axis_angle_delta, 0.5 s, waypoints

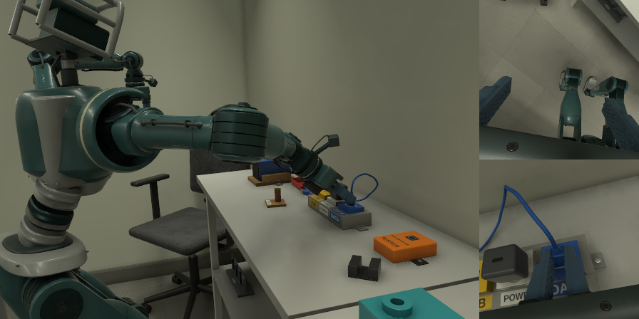R 488 -480 68, 66 -36 -66, -48 -88 0, 14. L 347 273 244, 0 0 -100, 0 -100 0, 110. Base. Camera -327 -1000 364, 65 73 -20, 74 -67 -6

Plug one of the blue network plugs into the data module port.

right rotation: -0.64 -0.77 0.00 0.2; gripper: 3.1
left position: 0.0 0.0 0.0
